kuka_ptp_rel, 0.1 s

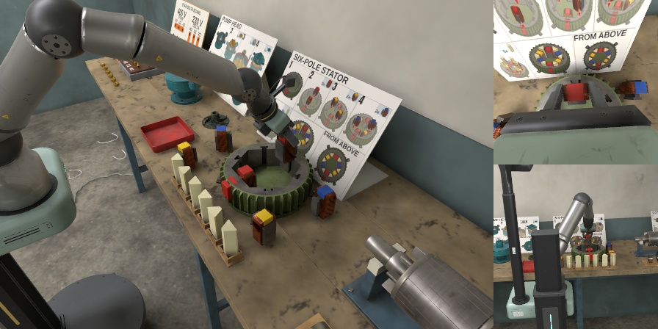R joints 45 43 30 86 -10 24 -20, 695 -253 150, 57 0 -82, 0 -100 0, 48. Torso joints 489. Camera 222 -854 656, 39 68 -62, 86 -52 -3

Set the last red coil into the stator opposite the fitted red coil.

PTP_REL {A1 -0.15, A2 0.37, A3 -0.20, A4 0.12, A5 -0.10, A6 -0.49, A7 0.00}
GRIP(37.7)
